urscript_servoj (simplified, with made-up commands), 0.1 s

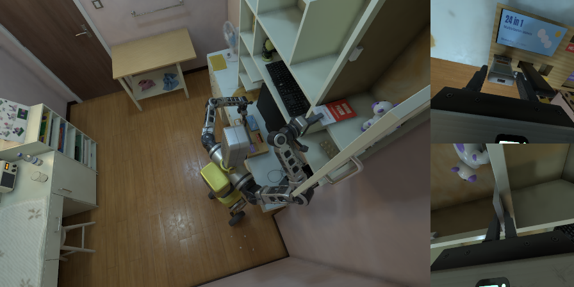R joints 154 33 -75 87 -118 97 141, 375 -192 905, 98 -18 0, 0 0 -100, 11. L joints 90 52 -117 71 -80 66 -5, 502 388 141, -1 0 -100, -37 -93 0, 62. Torso joints 482. Base. Camera -207 -332 1632, 22 39 -89, 79 -61 -8
right: servoj([2.6929, 0.5782, -1.3125, 1.5243, -2.0560, 1.6949, 2.4692])
right: rq_move(231)
left: servoj([1.5757, 0.9042, -2.0379, 1.2368, -1.4026, 1.1489, -0.0809])
left: rq_move(112)
set_torso([0.482])
set_base([0.000, 0.000, 0.0000])

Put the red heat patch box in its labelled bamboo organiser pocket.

right: servoj([2.7192, 0.5752, -1.2950, 1.5268, -2.0389, 1.7226, 2.4599])
right: rq_move(234)
left: servoj([1.6373, 0.9376, -2.0245, 1.2856, -1.4053, 1.2070, -0.0638])
set_base([0.000, 0.000, -0.0001])
